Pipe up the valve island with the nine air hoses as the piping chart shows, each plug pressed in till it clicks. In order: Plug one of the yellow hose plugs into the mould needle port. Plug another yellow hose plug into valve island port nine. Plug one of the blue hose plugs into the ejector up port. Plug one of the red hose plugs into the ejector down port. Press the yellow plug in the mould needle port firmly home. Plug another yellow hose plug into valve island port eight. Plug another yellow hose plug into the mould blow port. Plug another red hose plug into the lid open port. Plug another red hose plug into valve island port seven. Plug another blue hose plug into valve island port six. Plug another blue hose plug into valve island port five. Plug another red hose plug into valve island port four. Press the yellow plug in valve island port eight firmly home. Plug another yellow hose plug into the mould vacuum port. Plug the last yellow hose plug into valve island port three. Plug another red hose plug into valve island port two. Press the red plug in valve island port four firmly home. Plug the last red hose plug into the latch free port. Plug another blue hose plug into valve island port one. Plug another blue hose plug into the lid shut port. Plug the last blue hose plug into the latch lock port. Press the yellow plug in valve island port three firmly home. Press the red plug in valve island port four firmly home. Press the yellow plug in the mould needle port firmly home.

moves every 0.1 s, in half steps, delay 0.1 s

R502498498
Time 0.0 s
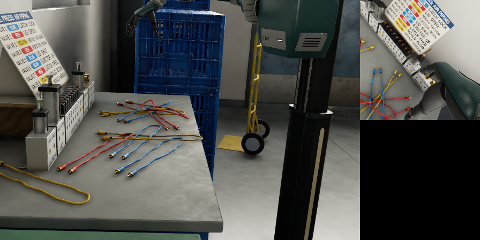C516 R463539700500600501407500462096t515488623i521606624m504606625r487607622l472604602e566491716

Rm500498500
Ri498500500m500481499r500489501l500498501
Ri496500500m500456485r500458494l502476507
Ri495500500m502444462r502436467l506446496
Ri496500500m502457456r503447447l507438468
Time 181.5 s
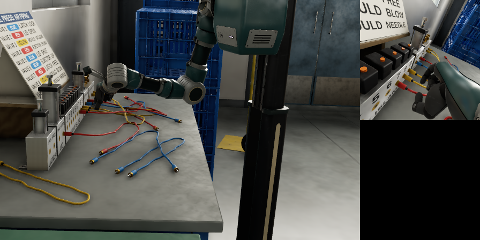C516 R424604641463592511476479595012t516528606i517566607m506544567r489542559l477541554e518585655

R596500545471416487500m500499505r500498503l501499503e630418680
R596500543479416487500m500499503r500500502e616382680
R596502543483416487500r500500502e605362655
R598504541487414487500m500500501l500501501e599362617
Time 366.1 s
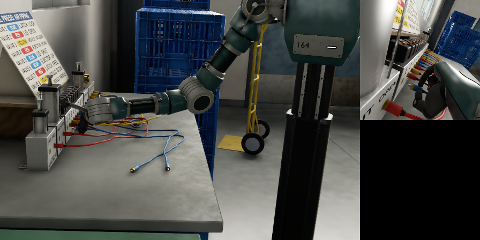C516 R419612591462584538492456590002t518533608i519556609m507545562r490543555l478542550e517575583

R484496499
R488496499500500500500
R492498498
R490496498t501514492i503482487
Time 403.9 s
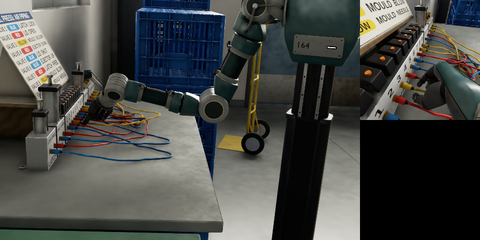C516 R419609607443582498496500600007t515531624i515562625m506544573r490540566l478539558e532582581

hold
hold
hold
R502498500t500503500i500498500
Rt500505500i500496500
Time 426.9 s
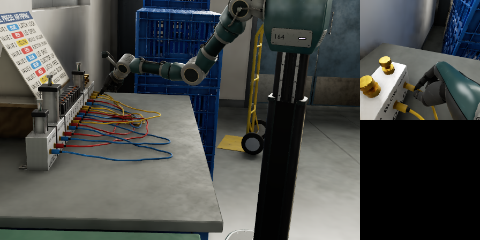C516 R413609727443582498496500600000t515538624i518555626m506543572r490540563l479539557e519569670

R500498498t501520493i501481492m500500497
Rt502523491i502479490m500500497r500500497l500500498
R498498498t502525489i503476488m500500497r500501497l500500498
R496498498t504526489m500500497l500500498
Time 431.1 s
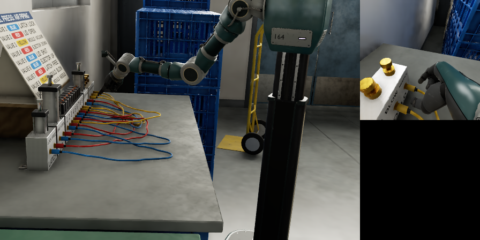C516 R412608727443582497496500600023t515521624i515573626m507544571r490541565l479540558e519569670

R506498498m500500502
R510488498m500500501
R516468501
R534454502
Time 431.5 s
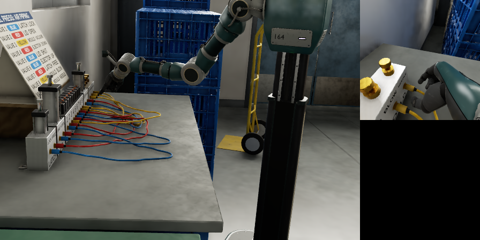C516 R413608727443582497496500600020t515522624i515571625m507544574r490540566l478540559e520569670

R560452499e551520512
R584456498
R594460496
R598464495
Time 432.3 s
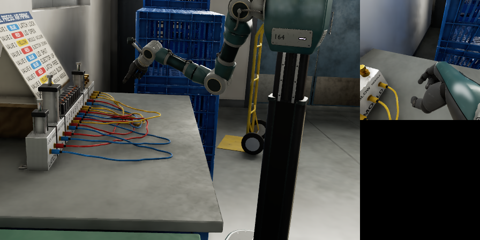C516 R442592726443582498496500600020t515522624i515571625m507544574r490540566l478540559e546578671

R556480497500500500500e542504500
R538486496
R518494497
hold
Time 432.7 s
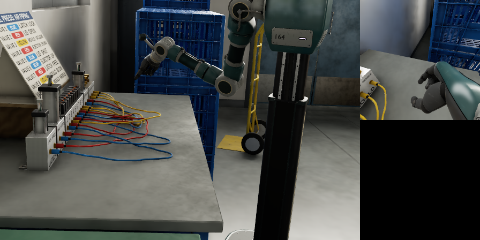C516 R454588726443582498496500600020t515522624i515571625m507544574r490540566l478540559e556579671

hold
hold
R502498498
hold
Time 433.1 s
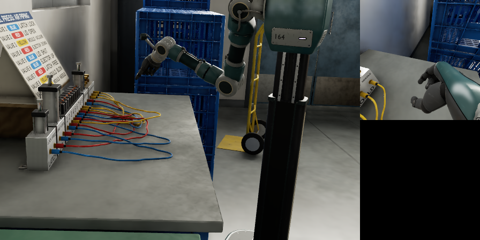C516 R455587725443582498496500600020t515522624i515571625m507544574r490540566l478540559e556579671

hold
hold
hold
hold
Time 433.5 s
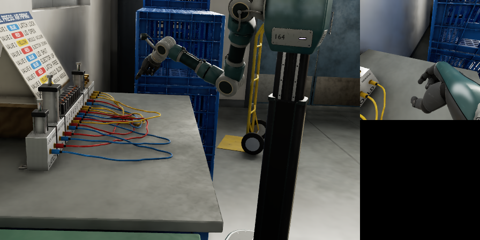C516 R455587725443582498496500600020t515522624i515571625m507544574r490540566l478540559e556579671

hold
hold
hold
hold
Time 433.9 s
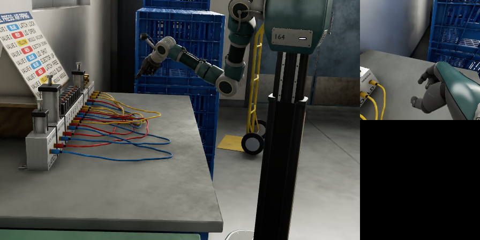C516 R455587725443582498496500600020t515522624i515571625m507544574r490540566l478540559e556579671

done
